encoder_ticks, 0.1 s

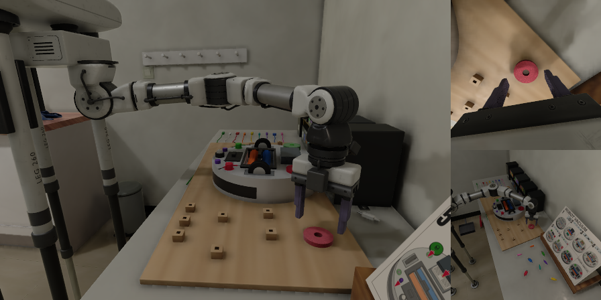R joints -12 94 95 67 84 88 68, 834 -232 59, -1 1 -100, 84 -54 -1, 74. Torso joints 634. Base. Camera 720 -696 339, -15 95 -29, 99 15 -2
1912,3117,3126,2809,3007,3046,2823,74,634,0,0,2048

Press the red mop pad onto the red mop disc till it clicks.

1909,3114,3128,2814,3012,3038,2822,74,635,0,0,2048
